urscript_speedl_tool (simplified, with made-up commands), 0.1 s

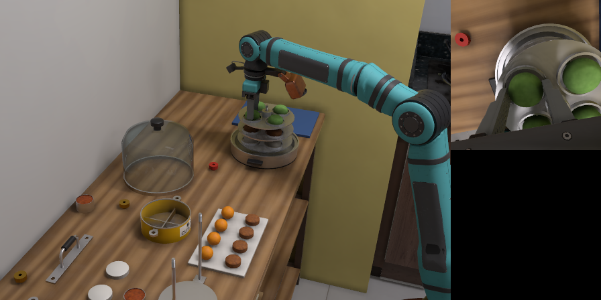R 112 856 1716, 0 100 0, 31 0 95, 45. Camera 1019, 1 50 86, 100 -3 0

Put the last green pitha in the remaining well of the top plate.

speedl(in_tool([-0.002, -0.004, 0.003, 0.00, 0.00, 0.00]), a=5)
rq_move(156)
